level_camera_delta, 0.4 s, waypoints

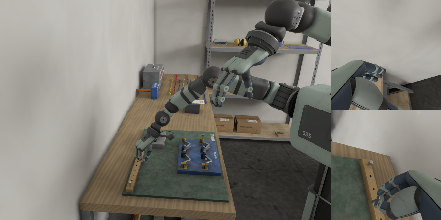R -85 657 1024, -1 100 0, -86 -1 -51, 4, tips 13 31 103, 20 49 105, 5 47 105, -9 36 47. L 156 198 571, 0 100 0, 90 0 43, 81, tips 13 10 103, 18 -89 104, 3 -89 105, -11 -90 102. Base. Camera 1613, 1 38 93, 100 -2 0

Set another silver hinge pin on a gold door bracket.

R558498579499500500496t500508497i499495499m500496498r499500500 L500500500500500500500 B500500500
